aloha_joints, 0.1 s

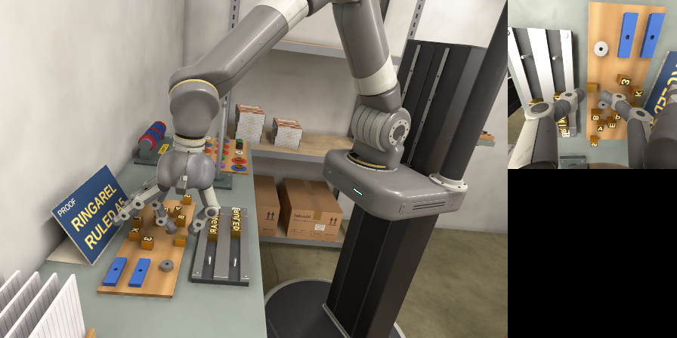R joints -4 29 3 106 -17 50 18, 596 53 62, 4 -2 -100, 93 -36 4, 26, tips 0 -26 176, 30 124 157, 0 23 178, -30 124 157. Torso joints 684. Base. Camera 726 636 463, -40 -83 -39, -91 38 13
[-0.063, 0.510, 0.058, 1.847, -0.303, 0.877, 0.306, 0.17, 0.000, -0.026, 0.176, 0.030, 0.124, 0.157, 0.000, 0.023, 0.178, -0.030, 0.124, 0.157, 0.684, 0.000, 0.000, 0.000]

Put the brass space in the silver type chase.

[-0.064, 0.535, 0.057, 1.856, -0.296, 0.836, 0.317, 0.17, 0.000, -0.026, 0.175, 0.030, 0.124, 0.157, 0.000, 0.023, 0.178, -0.030, 0.124, 0.157, 0.684, 0.000, 0.000, 0.000]
